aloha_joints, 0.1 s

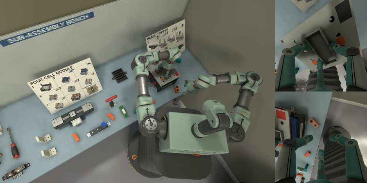R joints 94 33 -100 133 -134 97 54, 396 -104 171, 18 6 -98, -93 -30 -19, 52, tips 0 -34 147, 29 17 146, -29 17 146. L joints 93 15 -103 80 -114 96 -21, 550 59 147, -2 2 -100, 57 -82 -3, 61, tips 0 36 147, 33 -24 147, -33 -23 147. Torso joints 453. Base. Camera -121 347 1218, 41 -7 -91, 6 -99 10
[1.620, 0.269, -1.795, 1.392, -1.991, 1.676, -0.362, 0.43, 0.000, 0.036, 0.147, 0.033, -0.024, 0.147, -0.033, -0.023, 0.147, 1.638, 0.583, -1.743, 2.314, -2.332, 1.691, 0.935, 0.36, 0.000, -0.034, 0.147, 0.029, 0.017, 0.146, -0.029, 0.017, 0.146, 0.453, 0.000, 0.000, 0.000]

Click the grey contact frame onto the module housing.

[1.609, 0.262, -1.804, 1.381, -1.996, 1.671, -0.367, 0.32, 0.000, 0.006, 0.136, 0.039, -0.010, 0.146, -0.038, -0.008, 0.145, 1.638, 0.582, -1.743, 2.314, -2.332, 1.691, 0.936, 0.36, 0.000, -0.034, 0.146, 0.029, 0.017, 0.146, -0.029, 0.017, 0.146, 0.453, 0.000, 0.000, 0.000]
